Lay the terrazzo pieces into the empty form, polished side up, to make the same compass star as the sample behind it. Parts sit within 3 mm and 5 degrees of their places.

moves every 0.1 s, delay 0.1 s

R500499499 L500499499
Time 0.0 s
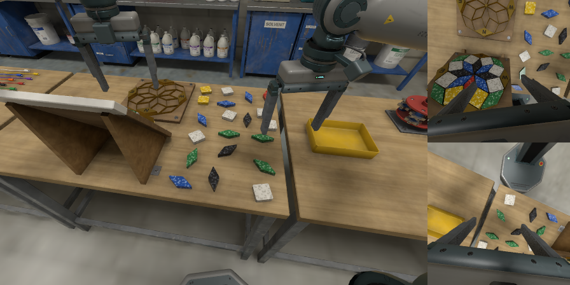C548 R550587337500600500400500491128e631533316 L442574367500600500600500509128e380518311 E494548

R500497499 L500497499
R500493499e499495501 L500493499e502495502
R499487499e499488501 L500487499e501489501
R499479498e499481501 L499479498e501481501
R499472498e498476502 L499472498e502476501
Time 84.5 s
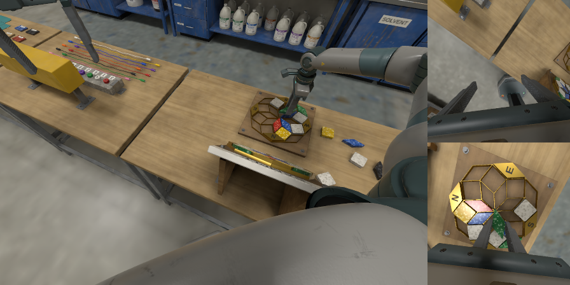C557 R589668404500600500522500597036e627564333 L411571351500600500594500533128e363515281 E480557

R460499556501491500500
R463502551501491500500
R470505542501491499500
R477508532501491499500
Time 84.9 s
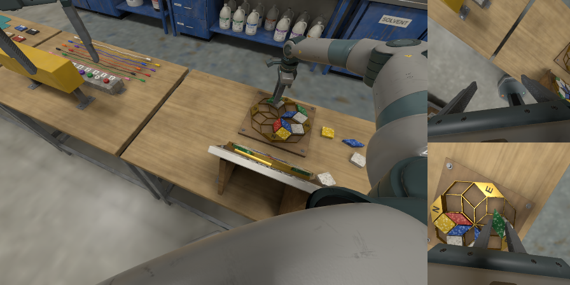C557 R579668420499600500514500599036e609569346 L411571351500600500594500533128e364515281 E480557

R485508521501493499500
R491506511
hold
hold
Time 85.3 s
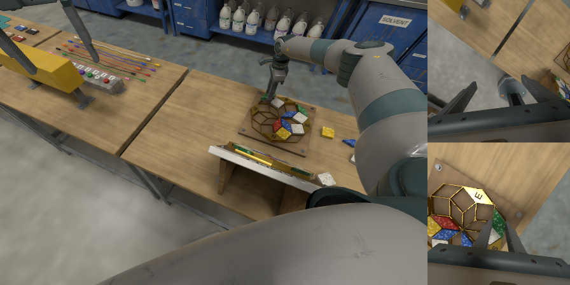C557 R573671429500600500505500600036e596573352 L411571351500600500594500533128e364515281 E480557

R500498498
hold
R500499498
R500504498
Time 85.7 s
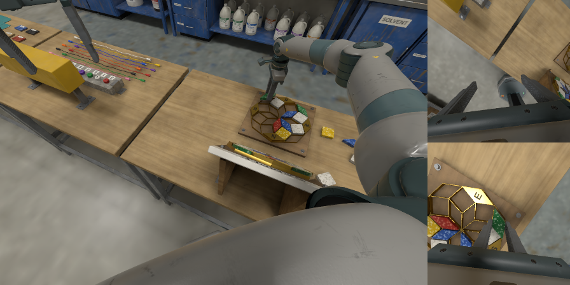C557 R573671430500600500505500600036e595573352 L411571351500600500594500533128e364515281 E480557

R500511498500499500500
R500514497
R500514497
R499510498500500500500
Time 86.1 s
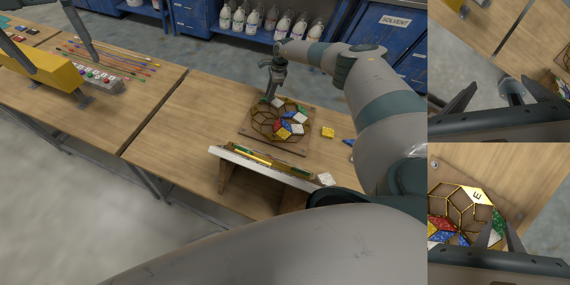C557 R573675429500600500504500600036e594575352 L411571351500600500594500533128e364515281 E480557

R500507499500500500510
R499503498500500500507
hold
R499499498
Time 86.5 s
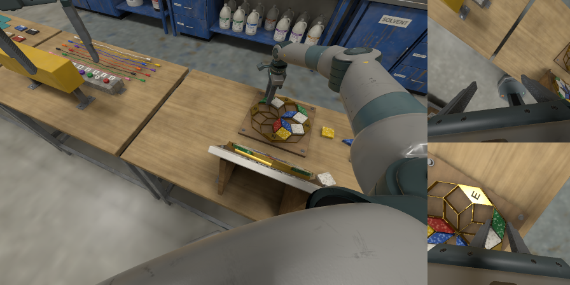C557 R573678430500600500504500600043e592577352 L411571351500600500594500533128e364515281 E480557

R500497498
R500490498
R501482498
R505477494500502500500
R512476489500504500527
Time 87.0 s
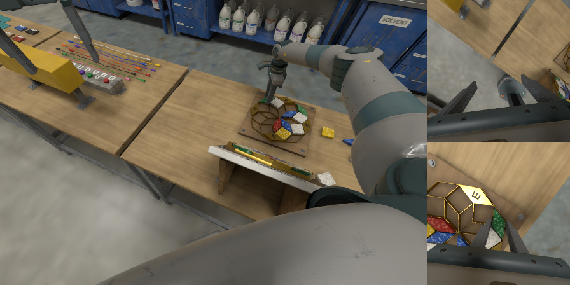C557 R573676429500600500504500600043e593576352 L411571351500600500594500533128e364515281 E480557

R522479481500505500500e531482490
R533483473500506500500
R544488465500507500500
R552492459500507500500
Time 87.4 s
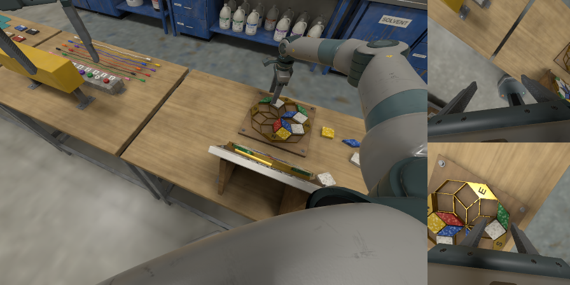C557 R578669425500600500509500600070e603570349 L411571351500600500594500533128e364515281 E480557

R557496455500507501500
R558497454500507501500
R559498453499507501500
R558498453499507500500
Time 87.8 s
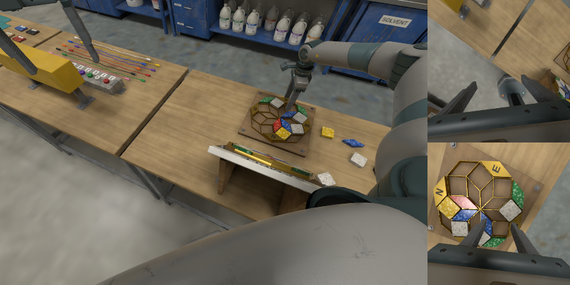C557 R595668413500600501516499599070e621566338 L411571351500600500594500533128e363515281 E480557

R558498454499507500500
R558499454500507500500
R559499453500507500500
R558500454500507500500
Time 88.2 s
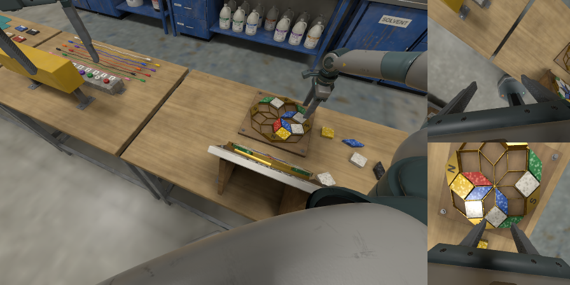C557 R613668398500600500524500597070e636563324 L411571351500600500594500533128e363515281 E480557

R554503457500507500500
R548509462499507500500
R537516470499507500500
R528520478499506500500
